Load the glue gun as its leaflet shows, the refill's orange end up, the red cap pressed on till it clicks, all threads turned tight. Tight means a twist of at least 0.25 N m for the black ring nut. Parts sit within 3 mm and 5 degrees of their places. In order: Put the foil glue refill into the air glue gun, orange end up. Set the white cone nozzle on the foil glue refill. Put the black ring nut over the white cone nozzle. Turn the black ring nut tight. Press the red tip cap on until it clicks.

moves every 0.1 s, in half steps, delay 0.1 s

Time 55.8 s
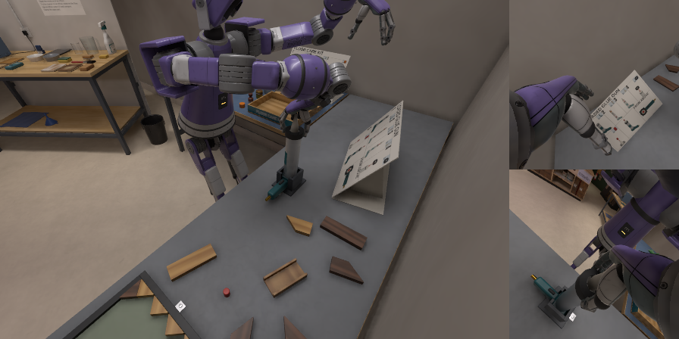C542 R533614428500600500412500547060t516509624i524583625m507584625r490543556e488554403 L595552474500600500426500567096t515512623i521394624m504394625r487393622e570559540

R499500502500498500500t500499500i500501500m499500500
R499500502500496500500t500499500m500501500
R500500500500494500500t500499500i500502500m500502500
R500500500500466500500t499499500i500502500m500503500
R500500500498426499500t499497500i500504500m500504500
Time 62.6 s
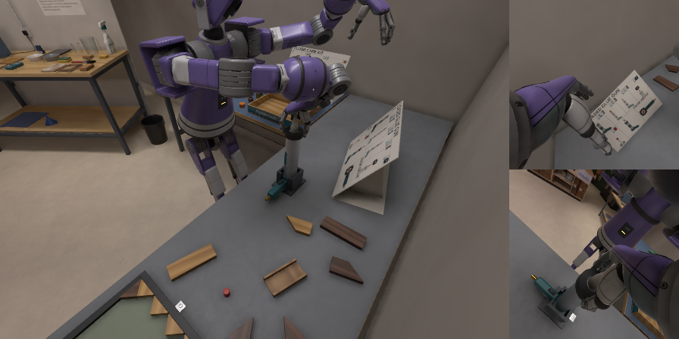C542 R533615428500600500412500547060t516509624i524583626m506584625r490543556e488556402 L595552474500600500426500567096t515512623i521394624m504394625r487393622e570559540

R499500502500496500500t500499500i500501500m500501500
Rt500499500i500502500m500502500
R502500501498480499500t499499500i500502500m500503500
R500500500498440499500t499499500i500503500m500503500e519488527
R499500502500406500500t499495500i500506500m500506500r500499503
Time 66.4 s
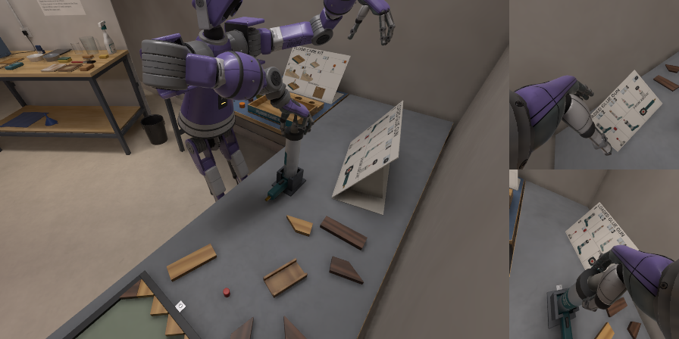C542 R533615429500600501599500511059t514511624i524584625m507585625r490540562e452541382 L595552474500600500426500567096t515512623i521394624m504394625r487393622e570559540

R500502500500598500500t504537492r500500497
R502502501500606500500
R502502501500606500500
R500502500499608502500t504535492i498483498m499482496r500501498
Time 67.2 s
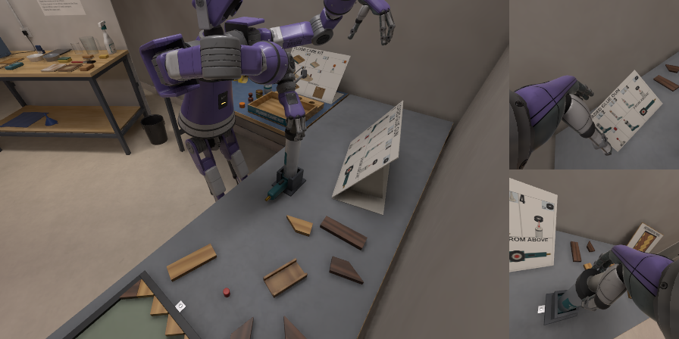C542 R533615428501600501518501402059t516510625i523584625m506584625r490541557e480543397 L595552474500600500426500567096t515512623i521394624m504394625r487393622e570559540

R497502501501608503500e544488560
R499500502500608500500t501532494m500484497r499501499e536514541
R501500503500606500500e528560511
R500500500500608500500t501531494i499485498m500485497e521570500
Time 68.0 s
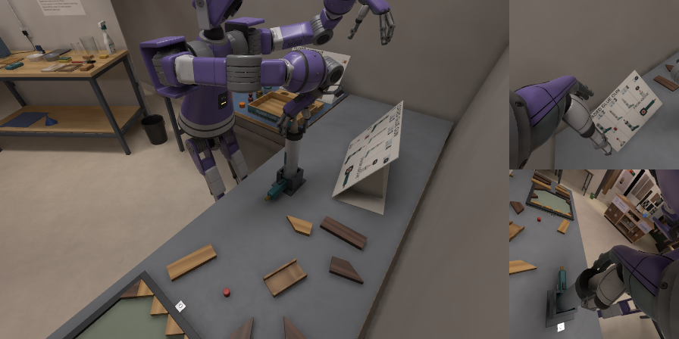C542 R533615428500600500401500483059t516510624i524584625m506584625r489543555e492556408 L595552474500600500426500568096t515512623i521394624m504394625r487393622e570559540

R502500501500606500500
R501500503500580500500t505531495
R499500502501538498500t511531495
Rt514530495i495486498
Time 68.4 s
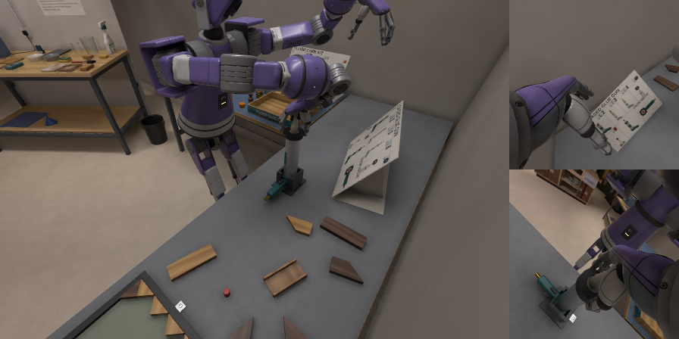C542 R533615428500600500410500545058t506510624i527583626m506584625r489543555e489554404 L595552474500600500426500568096t515512623i521394624m504394625r487393622e570559540

Rt516529495m499487497
Rt515529496i496487499m499488498
R498500499500512500500t515529496
R498500499500528500500t515529495
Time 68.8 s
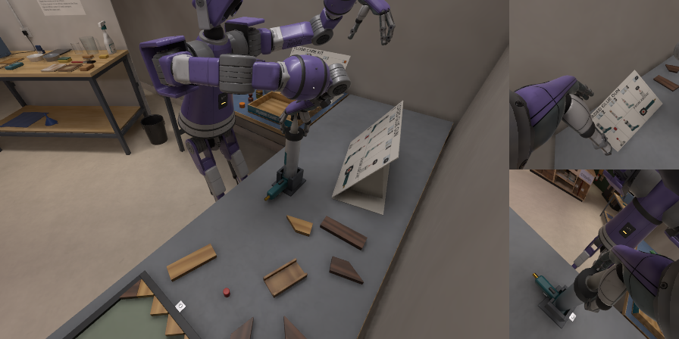C542 R533615429501600500411500546058t509510624i525583626m506582625r489543555e488554403 L595552474500600500426500567096t515512623i521394624m504394625r487393622e570559541

R499500497500528500500t515530495i497485498
R499500497500516500500t516530495
Rt511527496i497483498m500493499
Rt510524496i497484498m500495499
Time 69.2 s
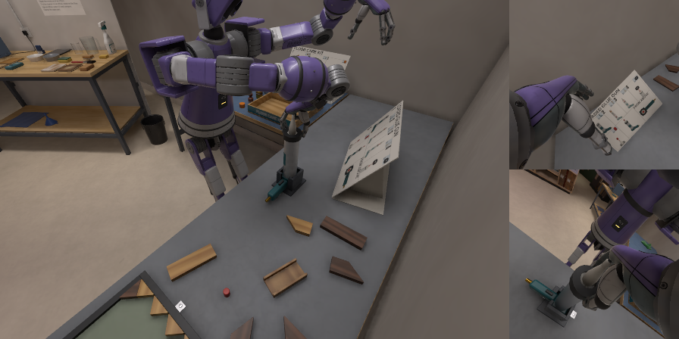C542 R533615429501600500418500557054t515513624i524585626m505578625r489543555e487554401 L595552474500600500426500567096t515512623i521394624m504394625r487393622e570559540

Rt510520497i497487499m500497499
Rt510517498i497489499m501498500
Rt509516498
Rt504508500i499495500m500499500
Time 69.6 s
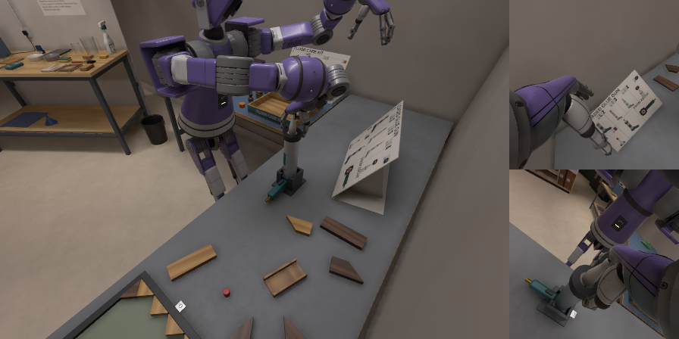C542 R533615429501600500418501557055t515513624i523585625m506579625r489543555e487554401 L595552474500600500426500567096t515512623i521394624m504394625r487393622e570559540

R498502496500504500500t499500500i501500500m499499500
Rt500499500i501501500m499501500
R498502496500504500500t501499500i501502500m500502500
R499490497t502499500i500502500m500503500
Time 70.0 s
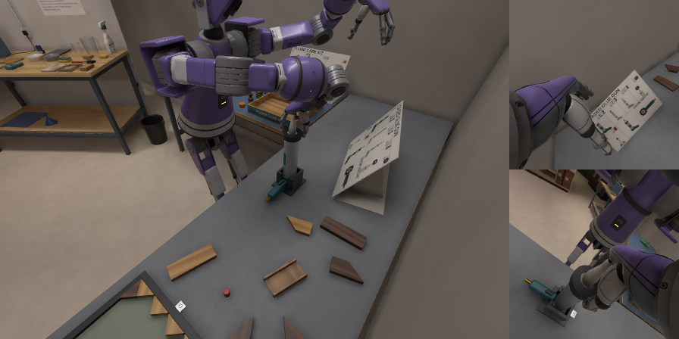C542 R533615429501600500419501559058t513510624i523586625m505580625r489543555e486554401 L595552474500600500426500568096t515512623i521394624m504394625r487393622e570559540

R499474497499498502500t501497500i500503500m500503500
R500444500t501490500i500508500m500510500r500498504
R499414502500498500500i500508500m501510500r501497506
R495402493500494500500t500494500i500504500r501498508
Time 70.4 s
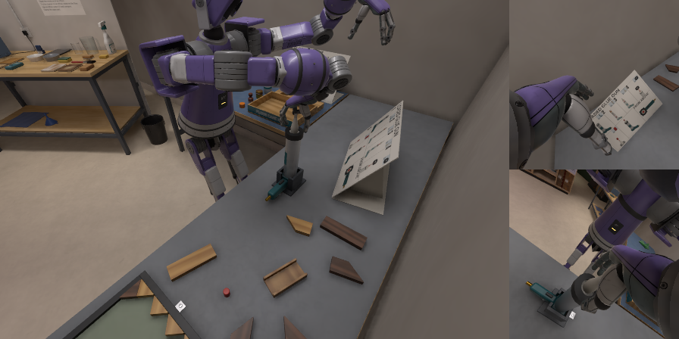C542 R533607428500600500419500558071t515504624i523592626m505587625r489542557e486552401 L595552474500600500426500567096t515512623i521394624m504394625r487393622e570559540

R490406478500486500500t500499500i500499500
R477434455500478500500i500497500r500500504
R464476429500470500500e471472481
R457504414500464500500r500500502e463466479
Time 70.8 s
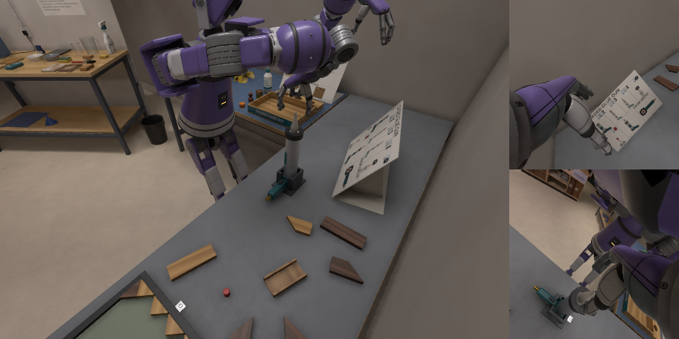C542 R529590422501600500412501548076t515501624i523593625m506592625r490540565e483543401 L595552474500600500426500567096t515512623i521394624m504394625r487393622e570559540

R455516410500462500500e463470479
R455526410499460502500e463478479
R455530413499460502500e467474486
R456534411499462502500e466482483
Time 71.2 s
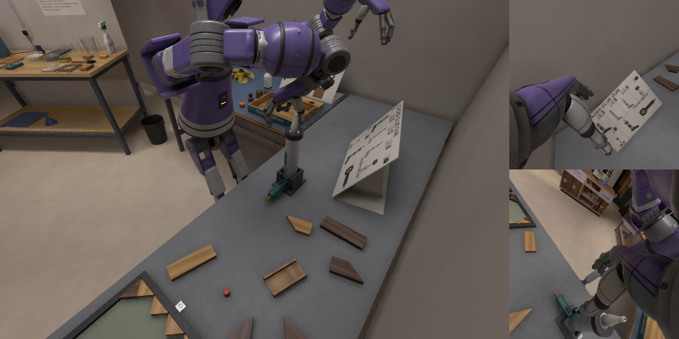C542 R520594403500600501402500522076t515501624i523592625m506592625r490540566e475537396 L595552474500600500426500568096t515512623i521394624m504394625r487393622e570559540

R456534411498462499500e461492476
R458538416498462499500
R457540414498460499500
R459542414498460499500
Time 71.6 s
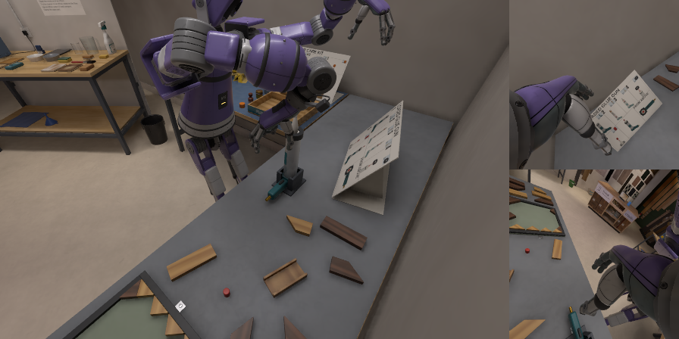C542 R510602384501600501400501493076t515501624i523592625m506592625r490540566e467535391 L595552474500600500426500568096t515512623i521394624m504394625r487393622e570559540

R458544416499462502500
R458546416499462502500
R459548419498462499500
R460550420498462499500
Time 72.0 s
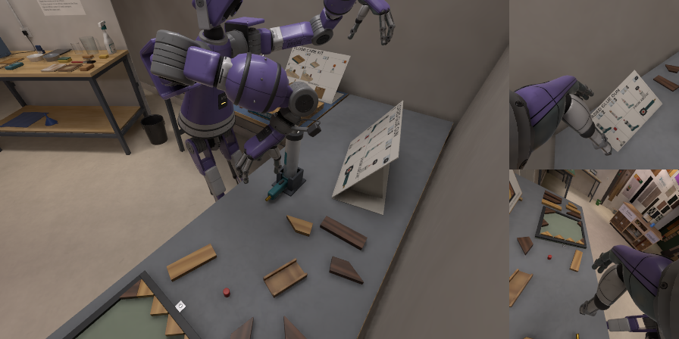C542 R501611366500600501406500465076t515501624i523592625m506592625r490540566e457539384 L595552474500600500426500567096t515512623i521394624m504394625r487393622e570559540

R460550420498462499500
R462552421498462499500
R462554421498462499500e443546475
R462558421498462499500e435564472
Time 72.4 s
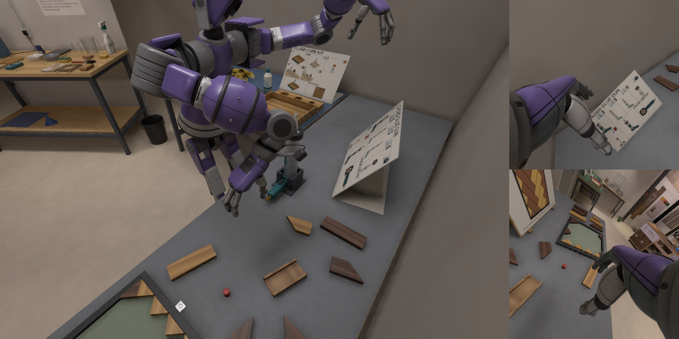C542 R493622349500600501420500440076t515501624i523592625m506592625r490540566e447544379 L595552474500600500426500568096t515512623i521394624m504394625r487393622e570559540

R463560424499462497500e438562479
R464564426498462499500e444558484
R465562427497462498500e452546491
R466572430498462499500
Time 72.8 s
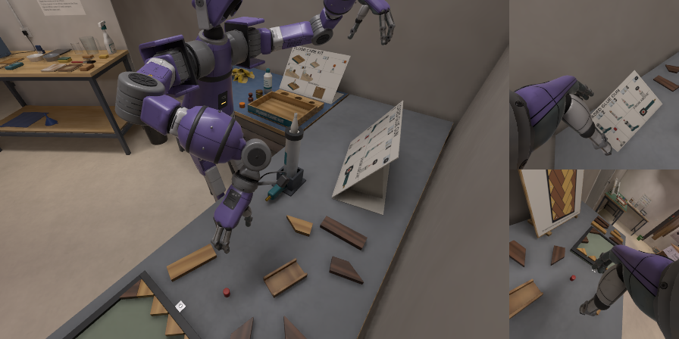C542 R485635333499600501440500420076t515501624i523592625m506592625r490540566e435556375 L595552474500600500426500568096t515512623i521394624m504394625r487393622e570559541

R469572434499462497500e464544498
R471582442499462497500e469552498
R476584449498462496500
R483576465498468496500
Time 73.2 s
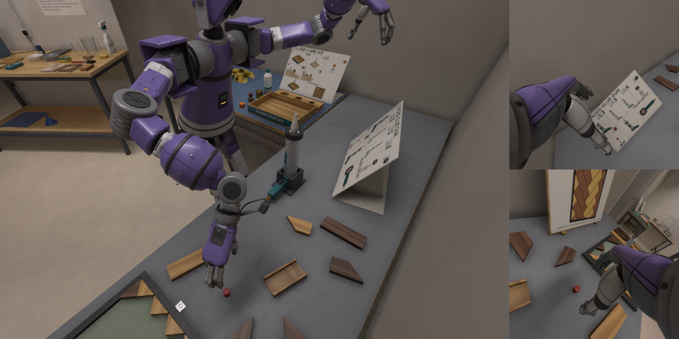C542 R478651320499600501464501407076t515501624i523592625m506592625r490540566e428566374 L595552474500600500426500567096t515512623i521394624m504394625r487393622e570559541

R490558481498478499500
R499534493498488499500
R503516499
hold
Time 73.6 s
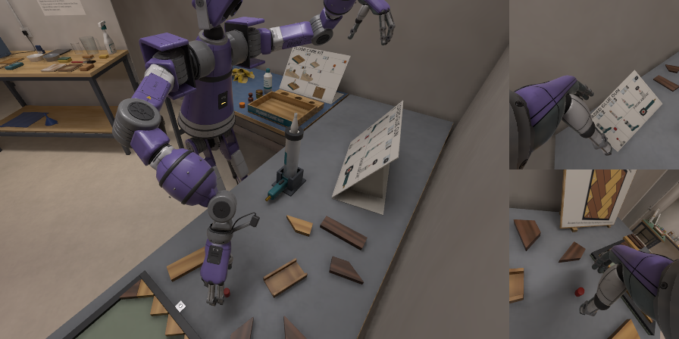C542 R476661316500600500478500402076t515501624i523592625m506592625r490540566e427572374 L595552474500600500426500567096t515512623i521394624m504394625r487393622e570559540

hold
R500504500m500499500
R500516500t500506500i500494500m500494500
R501532498t500511500i500489500m500488500
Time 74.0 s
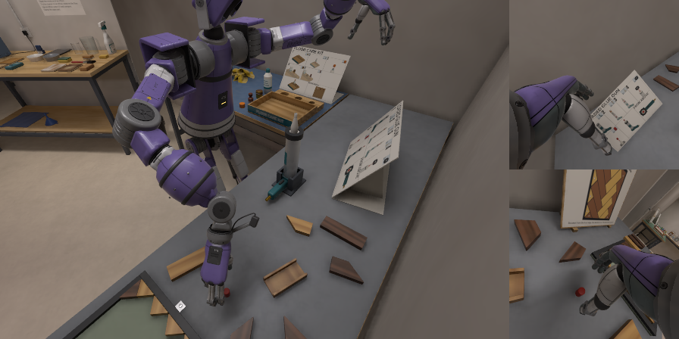C542 R476662316500600500478500402076t515501624i523592625m506592625r490540566e427573374 L595552474500600500426500567096t515512623i521394624m504394625r487393622e570559540

R501550498t500511500i500489500m500488500
R500560500t500501500i501500500m501500500
R500554500t501511499i500495499m500495499r500500499
R500536500t500501500i500497500m500498500r500499500
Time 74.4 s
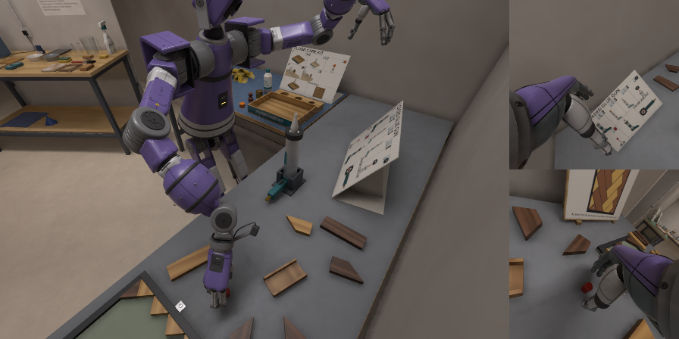C542 R476673316500600500478500402058t515510625i524583626m506582625r490540566e431578375 L595552474500600500426500567096t515512623i521394624m504394625r487393622e570559540

R500518500t500504500i500495500m500495500r500499500
R500506500t500510499i500494500m500495500r500500499
Rt502526494i499487498m500488497r500500497
Rt500504500i500498500m500498500r500501500
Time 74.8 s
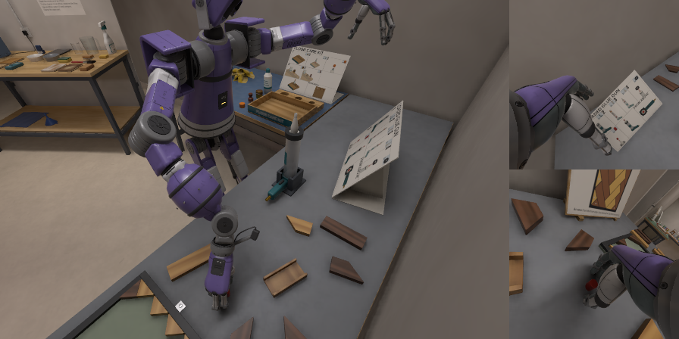C542 R476676316500600500478500402041t515520624i524576625m506576625r490540565e433582376 L595552474500600500426500567096t515512623i521394624m504394625r487393622e570559540

Ri500500501m500500501
Rt499494503i501498501m500498502r500500502
Rt500507501i500489500m500489501
Rt500511500i500487500m500488500
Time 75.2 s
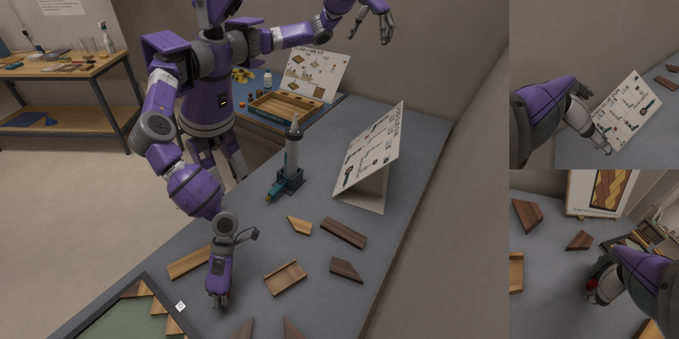C542 R476676316500600500478500402033t515523624i524571626m506571625r490540566e433582376 L595552474500600500426500567096t515512623i521394624m504394625r487393622e570559540

Rt500511500i500489500m500488500
Rt500505499i500498499m500498499
Rt501510497i499496498m500497498r500500498
Rt501516494i498494497m500494496r500500497
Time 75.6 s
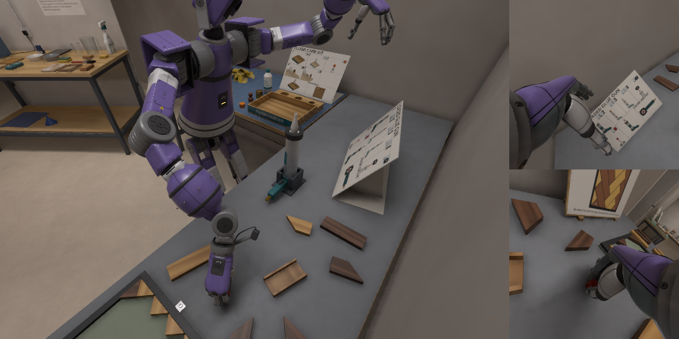C542 R476676316500600500478500402014t515533625i524561625m506561625r490540566e433582376 L595552474500600500426500567096t515512623i521394624m504394625r487393622e570559540

R500498500
R500484500t501514495i499492497m499492497r500500497
R500464500i499491497r500500497
R501436505500498500500
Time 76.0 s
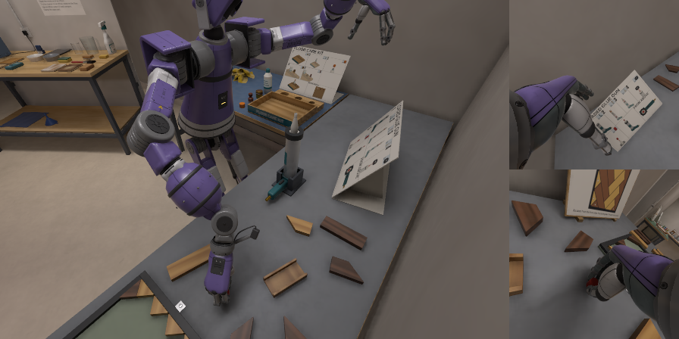C542 R476674316500600500478500402010t516535623i524561625m506561625r490540562e433581376 L595552474500600500426500567096t515512623i521394624m504394625r487393622e570559540

R506416513500496500500i499492498r500500497
R515402527500494500500
R521404544r500501497e464444498
R527410557502494501500e472448500
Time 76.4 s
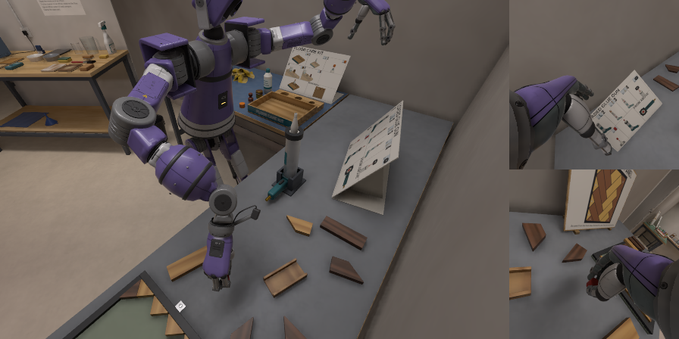C542 R478656320500600499481500402010t516535624i524560625m506561625r490540559e425571374 L595552474500600500426500568096t515512623i521394624m504394625r487393622e570559540

R534414565502494501500
R536420571502494501500r500501499
R539422577
R540430580502496501500
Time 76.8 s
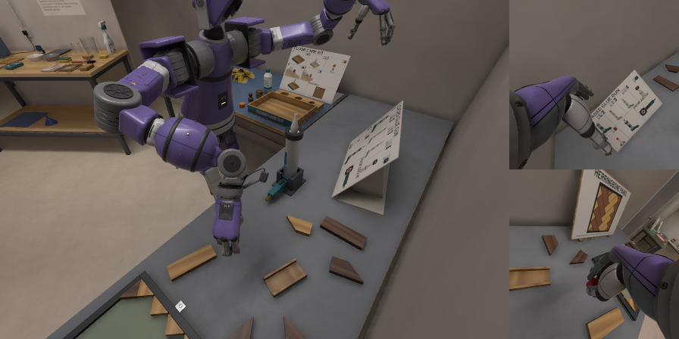C542 R485638334500600500485500401010t516535623i524560625m505561625r490542557e420562375 L595552474500600500426500567096t515512623i521394624m504394625r487393622e570559540

R543432582502494501500t500513495r500501499
R542438584502494501500
R545438587500494500500e533464503
R545442587500494500500
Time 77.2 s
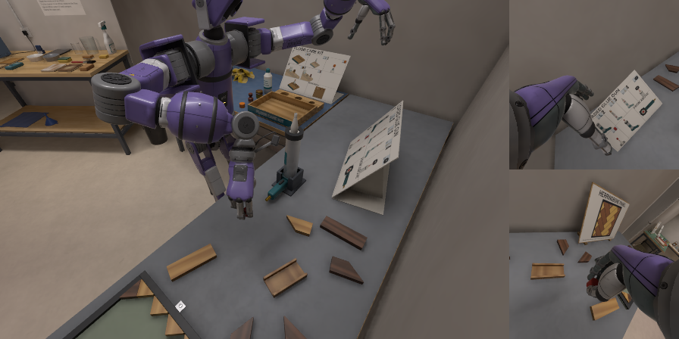C542 R494624352501600499489500401010t515535623i524560625m505561625r490543556e422556375 L595552474500600500426500567096t515512623i521394624m504394625r487393622e570559540

R546442588502494501500
R547446591502494501500
R547446591502496501500
R546448593502496501500
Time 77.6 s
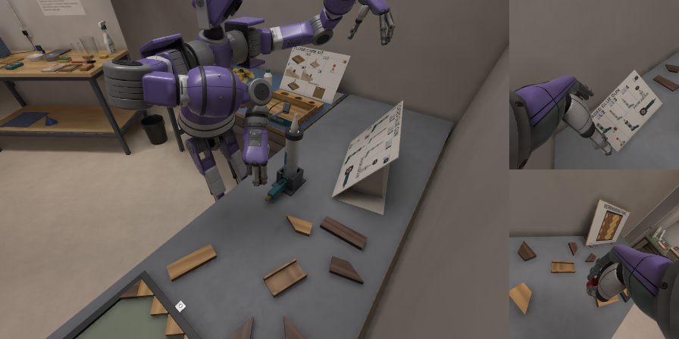C542 R503612370501600499493499400010t515535623i524559625m505561625r490543556e432549376 L595552474500600500426500567096t515512623i521394624m504394625r487393622e570559540

R548448594502494501500e569460521
R548452594502494501500e571452529
R548452594502494501500e572444539
R547454591500494500500e570442547
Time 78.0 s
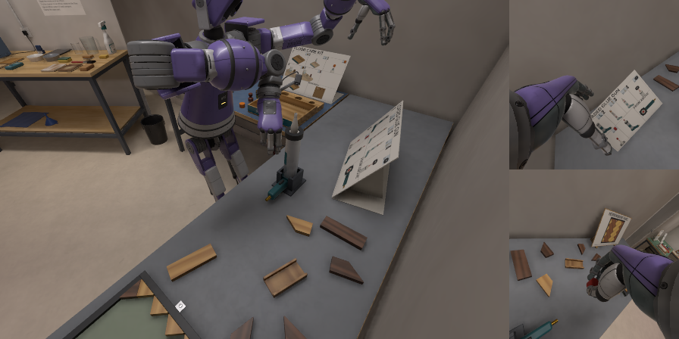C542 R513601390500600500497500400010t515535623i524559625m505561625r490543556e446541380 L595552474500600500426500567096t515512623i521394624m504394625r487393622e570559540

R547456596500494500500e572436559
R549456597502494501500e565436564
R546460593502494501500e562444570
R547460591501494498500e557456569
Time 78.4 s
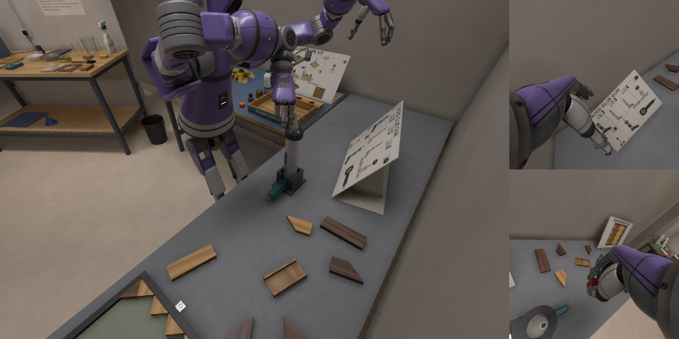C542 R523592410500600500501500400010t515535623i524559625m505561625r490543556e461528392 L595552474500600500426500567096t515512623i521394624m504394625r487393622e570559540

R544468589e555470566 Le499498502
R534478570502496501500
R523490545
R511494520501498498500
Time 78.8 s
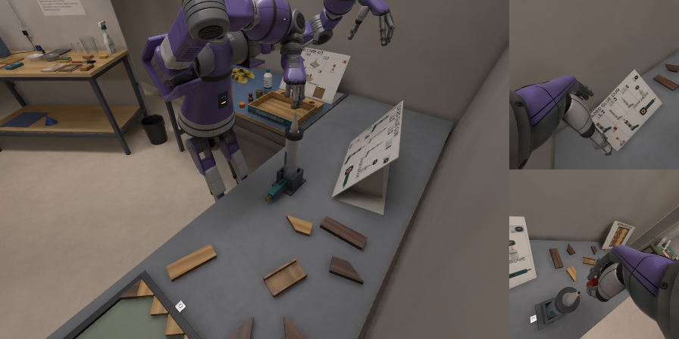C542 R531586427500600500504500400010t515535623i524559625m505561625r490543556e473521406 L595553474500600500426500567096t515512623i521394624m504394625r487393622e569559541

hold
hold
hold
R502510504
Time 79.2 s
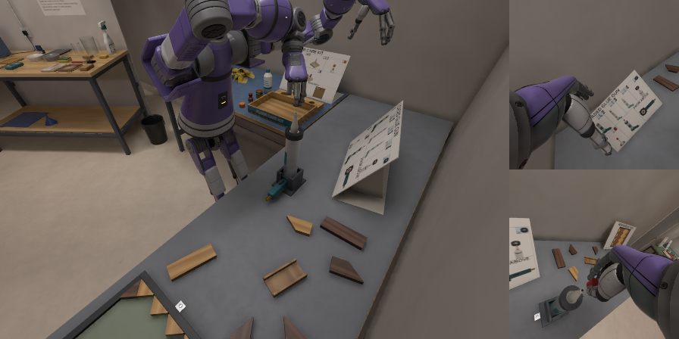C542 R532585428501600500504500400010t515535623i524559625m505561625r490543556e474520407 L595552474500600500426500568096t515512623i521394624m504394625r487393622e569559541

R505522507
R503528506
R503528502
R502524501
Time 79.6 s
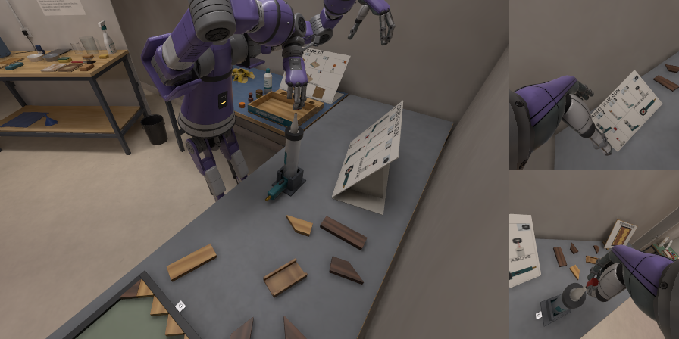C542 R533590429500600500504500400010t515535623i524559625m505561625r490543556e476522408 L595552474500600500426500567096t515512623i521394624m504394625r487393622e569559541

R500520500
R500516500
R500512500
hold
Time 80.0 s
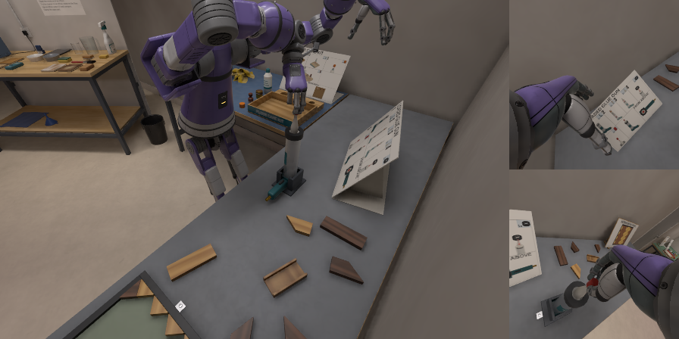C542 R533594429501600500504500400010t515535623i524559625m505561625r490543556e478524407 L595552474500600500426500567096t515512623i521394624m504394625r487393622e569559541

R500502500
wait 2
R500506500
R500512500
R500514500
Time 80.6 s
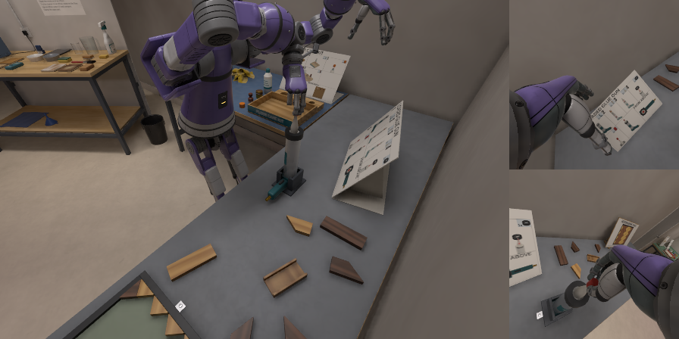C542 R533595429501600500504500400010t515535623i524559625m505561625r490543556e478525407 L595552474500600500426500567096t515512623i521394624m504394625r487393622e569559541

R500512500
R500510500
R500512500
R500514500
